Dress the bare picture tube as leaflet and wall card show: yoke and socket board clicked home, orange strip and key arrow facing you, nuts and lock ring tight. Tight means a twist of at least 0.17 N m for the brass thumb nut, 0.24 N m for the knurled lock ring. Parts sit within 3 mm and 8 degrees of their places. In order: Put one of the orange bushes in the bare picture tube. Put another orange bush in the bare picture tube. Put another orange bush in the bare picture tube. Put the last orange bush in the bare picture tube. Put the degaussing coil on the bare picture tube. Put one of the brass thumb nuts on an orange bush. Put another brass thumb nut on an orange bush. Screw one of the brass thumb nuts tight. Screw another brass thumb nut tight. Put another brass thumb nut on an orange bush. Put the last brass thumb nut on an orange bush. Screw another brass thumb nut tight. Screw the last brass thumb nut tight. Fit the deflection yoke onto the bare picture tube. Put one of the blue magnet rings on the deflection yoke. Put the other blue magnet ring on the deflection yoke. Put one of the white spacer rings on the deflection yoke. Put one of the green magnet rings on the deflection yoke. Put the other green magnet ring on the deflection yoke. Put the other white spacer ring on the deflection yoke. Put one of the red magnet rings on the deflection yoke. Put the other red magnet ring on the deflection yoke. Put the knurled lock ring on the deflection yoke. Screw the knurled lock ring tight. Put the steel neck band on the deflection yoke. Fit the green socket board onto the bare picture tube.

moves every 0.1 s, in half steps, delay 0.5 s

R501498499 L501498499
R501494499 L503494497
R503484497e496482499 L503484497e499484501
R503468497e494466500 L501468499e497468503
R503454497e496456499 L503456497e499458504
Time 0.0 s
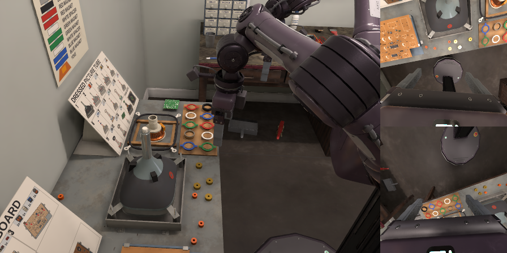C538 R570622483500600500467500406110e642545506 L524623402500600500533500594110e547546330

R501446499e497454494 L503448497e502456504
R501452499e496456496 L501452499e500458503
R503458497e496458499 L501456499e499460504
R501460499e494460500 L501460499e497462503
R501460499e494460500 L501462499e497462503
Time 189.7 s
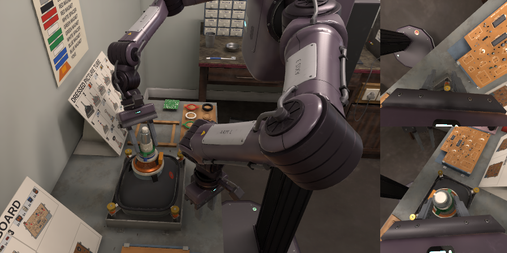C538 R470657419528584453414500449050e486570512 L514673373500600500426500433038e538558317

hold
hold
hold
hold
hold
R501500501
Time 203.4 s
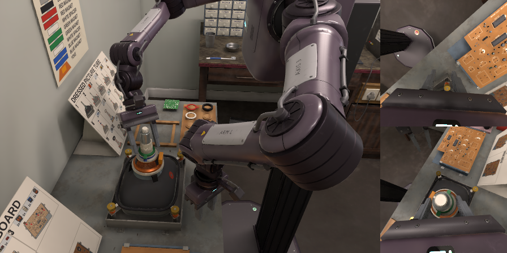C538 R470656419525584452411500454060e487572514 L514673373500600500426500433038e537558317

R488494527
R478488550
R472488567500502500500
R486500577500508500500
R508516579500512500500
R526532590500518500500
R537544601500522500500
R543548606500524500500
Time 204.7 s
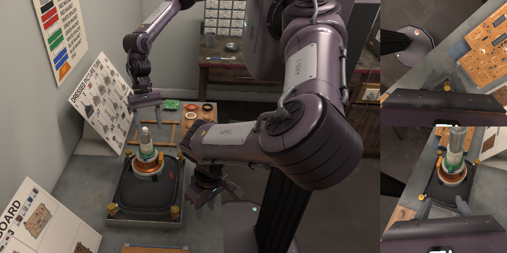C538 R472664454515584448404500471060e501573545 L514673373500600500426500433038e538558317

R547548605500524500500
R547548605499524501500
R549546603499524501500
R549544606501524501500
R549542606501524501500
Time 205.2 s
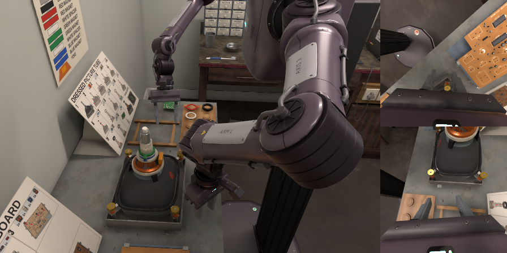C538 R484678483504584446400500493060e522572563 L514673373500600500426500433038e538558317

R547538602500522500500
R543532595500520500500
R535524580500518500500
R524514553500512500500
R515506531500508500500
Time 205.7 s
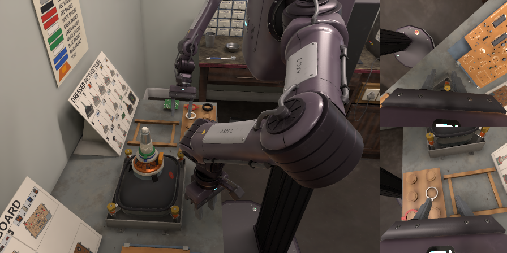C538 R497691512490584447401499517060e539568571 L514673373500600500426500433038e537558317

R508502515
hold
hold
hold
hold
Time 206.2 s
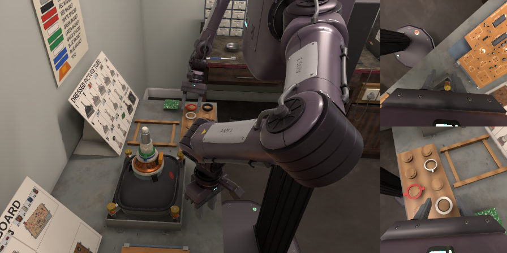C538 R506697531483584448405500531060e545567573 L514673373500600500426500433038e537558317

hold
R501500496
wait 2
R501498499
hold
R501500499
R501506499
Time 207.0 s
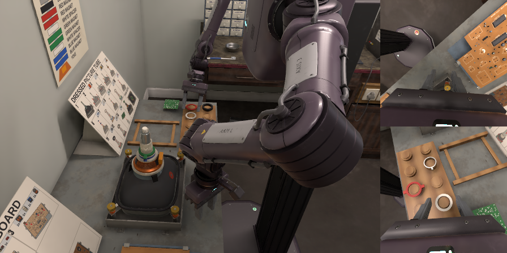C538 R506697531483584448405500531060e545567573 L514673373500600500426500433038e537558317

R504514498
R504522498
R501526499
R501524499
R503520500
R503510500
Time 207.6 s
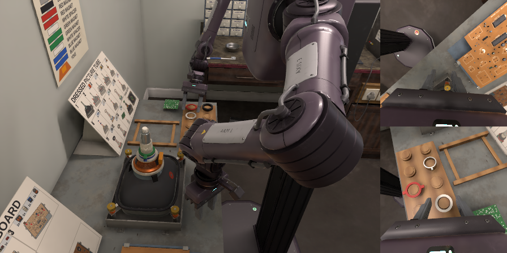C538 R506699531483584448405500531060e544568573 L514673373500600500426500433038e537558317

hold
R501498499
R501500499500500500482
hold
hold
